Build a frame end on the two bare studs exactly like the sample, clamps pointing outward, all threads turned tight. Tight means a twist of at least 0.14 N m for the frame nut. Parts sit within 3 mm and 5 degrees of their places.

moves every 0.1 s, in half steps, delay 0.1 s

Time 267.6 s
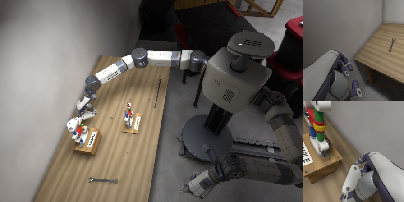C556 R390759400514595473411500454054t516500625i515593626m507545563r490542556l478542551e473711471 L528721292472593523571504571014t517474607i517432608m506457574r490460566l478461560e639702296

R552438505500460500500e507478530 Le498500500
R560440505500460500500
R568444505500462500500
R576446503500460500500
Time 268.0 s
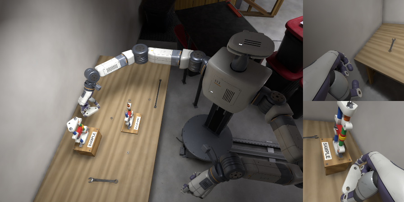C556 R401747401520595478427499432054t516500625i515593626m507545563r490542556l478542551e474707478 L528721292472593523571504571014t517474607i517432608m506457574r490460566l478461560e639702296

R584448501500460498500
R588452500502460498500
R594454498500462498500
R598460498500462500500
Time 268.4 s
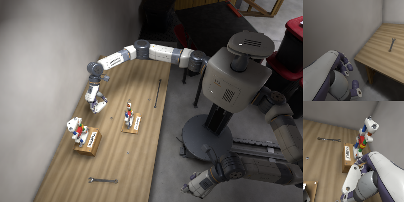C556 R418737401525596485449500414054t516500625i515593626m507545563r490542556l478542551e477706486 L528721293472593523571504571014t517474607i517432608m506457574r490460566l478461560e639702296

R600466496500462498500
R600472496502464498500
R588482494500468498500e508492518
R572496497500474500500
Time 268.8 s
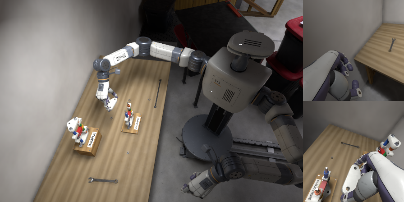C556 R438730401528596492472500404054t516500625i515593626m507545563r490542556l478542551e479705491 L528721292472593523571504571014t517474607i517432608m506457574r490460566l478461560e639703296

R550506497500482498500
R526512500
R510512500t499514501i501486501r500501500l500500499
hold
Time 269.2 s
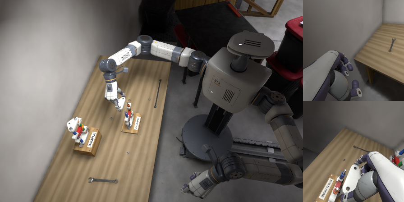C556 R447731401529595495482500402054t516500625i515593626m507545563r490542556l478542551e480706493 L528721292472593523571504571014t517474607i517432608m506457574r490460566l478461560e639703296

R500502498500498500500
hold
hold
R500500500
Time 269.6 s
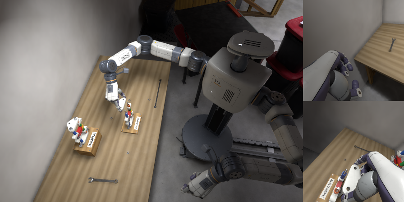C556 R447732401530595495483500401054t515500625i515593626m507545563r490543556l478542551e480706493 L528721292472593523571504571014t517474607i517432608m506457574r490460566l478461560e639703296

R506500500
R510502500
R512502500t501514501
R512504498
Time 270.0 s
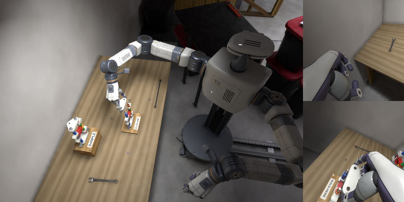C556 R449732401530595495483500402054t515500625i515593626m507545563r490543556l478542551e480706494 L528721292472593523571504571014t517474607i517432608m506457574r490460566l478461560e639703296

R512504498
R510504498
R508504500
R508504500
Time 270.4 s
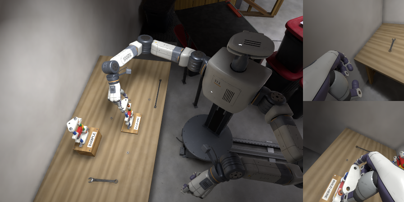C556 R451733400530595495483500401054t515500625i515593626m507545563r490543556l478542551e480706494 L528721292472593523571504571014t517474607i517432608m506457574r490460566l478461560e639703296

R506504500
R506504498
R504504498
R504504500
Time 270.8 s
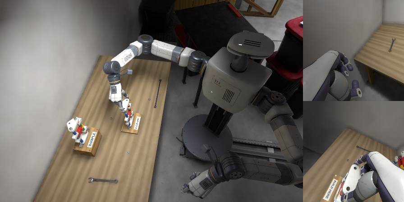C556 R452734400530595495483500401054t515500625i515593626m507545563r490543556l478542551e481706495 L528721292472593523571504571014t517474607i517432608m506457574r490460566l478461560e639703296

R502504500
R500506500t502514501i500486501
R500508500
R500510500
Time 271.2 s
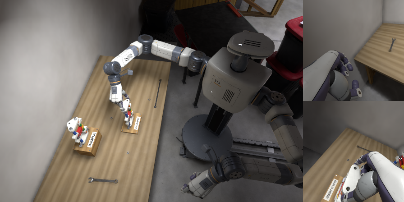C556 R452735400530595495483500401055t516500625i515593626m507545563r490543556l478542551e481707495 L528721292472593523571504571014t517474607i517432608m506457574r490460566l478461560e639703296

R500510500
R500510500
R500508500
hold
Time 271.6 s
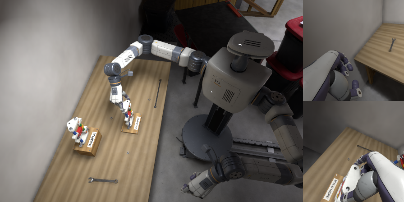C556 R452737400530595495483500401054t516500625i515593626m507545563r490543556l478542551e481707496 L528721292472593523571504571014t517474607i517432608m506457574r490460566l478461560e639703296

hold
Rt499515501
hold
R500500500
R500504500
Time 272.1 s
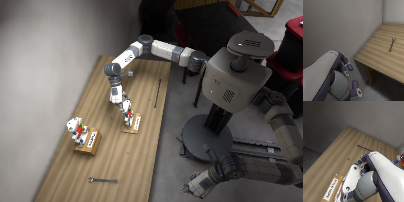C556 R452737400530595495483500401054t515500625i515593626m507545563r490543556l478542551e481707496 L528721292472593523571504571014t517474607i517432608m506457574r490460566l478461560e639703296

R500512500
R500520500
R500524502
R500520500
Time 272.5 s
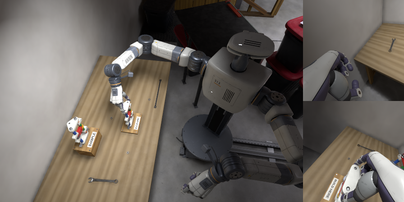C556 R452740400530595495483500401054t515500625i515593626m507545563r490543556l478542551e481708496 L528721292472593523571504571014t517474607i517432608m506457574r490460566l478461560e639703296

R500512500
R500506500
hold
hold
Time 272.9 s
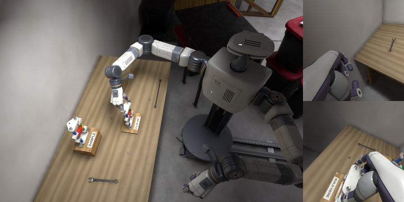C556 R452742400530595495483500401054t515500625i515593626m507545563r490543556l478542551e481708496 L528721292472593523571504571014t517474607i517432608m506457574r490460566l478461560e639703296

hold
Rt500509501i501491501
Rt500502500i500498500
Rt500499500i500502500
Rt500497500i500504500
Rt500497500
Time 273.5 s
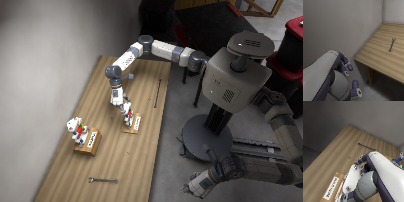C556 R452742400530595495483500401057t515498625i515595625m507545563r490543556l478542551e481708496 L528721292472593523571504571014t517474607i517432608m506457574r490460566l478461560e639703296

hold
Rt500498500i500502500m500499505r500498503l501499504
Rt500498500i500502500m500499506r500497504l500499503
Ri500502500m500500506r500499505l501498506
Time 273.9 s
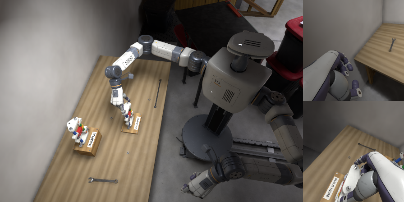C556 R452742400530595495483500401062t515494625i515600626m507544567r490541559l478541553e481708496 L528721292472593523571504571014t517474607i517432608m506457574r490460566l478461560e639703296

Rm500500506r500499503l500499503
R500498500m500499505r500500502
R500488500m500499504r500500502l500500502
R500474500t500499500r500500502
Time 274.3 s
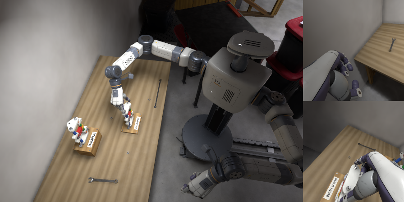C556 R452742400530595495483500401063t515494625i515600625m507543573r490540562l478540556e481708496 L528721292472593523571504571014t517474607i517432608m506457574r490460566l478461560e639703296

R500462500r500500502
R500462500r500500502l501500502
R500476500r500500502
R500492500r500500502
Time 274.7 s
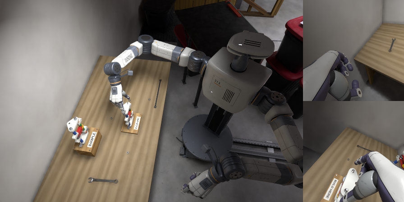C556 R452735400529595495483500402064t515493625i515600625m507543574r490541565l479539559e481707495 L528721292472593523571504571014t517474607i517432608m506457574r490460566l478461560e639703296

hold
hold
R512498510500496502500t500507500i500494500
R524496524500492504500t500511500i500490500
R545498539500486506500t500510498i500490497
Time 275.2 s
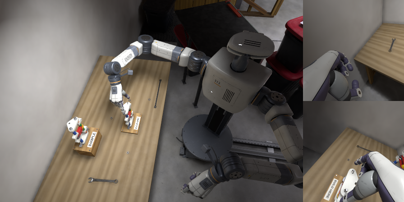C556 R454735401529596495484500401058t515497625i515596626m507543574r490540566l479539559e482707497 L528721292472593523571504571014t517474607i517432608m506457574r490460566l478461560e639703296

R561502547500482508500t500508494i500490491
R577518541500474512500t500509488i501488483
R582538527500468516500t501511484i501490485
R574566505500464516500t501511487i501491491
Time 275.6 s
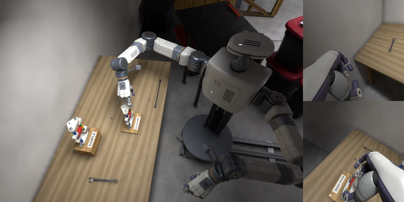C556 R466737410522597499499499400036t515510617i515580613m507543574r490540566l479539559e488708507 L528721293472593523571504571014t517474607i517432608m506457574r490460566l478461560e639703296

R562586491500468514500t501512492i501490497
R542600499500478514500t501510497i502488499
R526600522498488514500t501509500i501498500
R511586558496500512500t500501499i500499499r500500499
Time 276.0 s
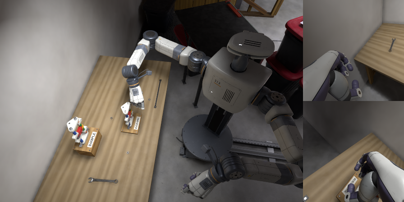C556 R476752409513599503517500401019t517522606i517569608m507543574r490540566l479539559e489709509 L528721292472593523571504571014t517474607i517432608m506457574r490460566l478461560e639703296

R505568584496508510500t500498500i500497500r500499500
R500556600498514510500t500501500i500498500e579490579
R498546602500516508500t500500499i501495499m500500499r500500499l500500499e583492573
R498542598500516506500t500503500i500498500m500500501r500501500l500499500e583494563
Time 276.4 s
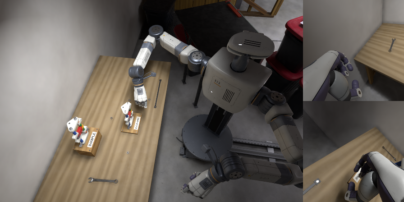C556 R478767424505600501514500401015t517524606i517566607m507543574r490540566l479539559e501708521 L528721293472593523571504571014t517474607i517432608m506457574r490460566l478461560e639703296

R500542592500516506500t500504500
R503542574500514504500r500500501l500500501
R505538554500510502500t501500500i500499500
R505530530t501502499i501495499m500500498r500500499l501501499
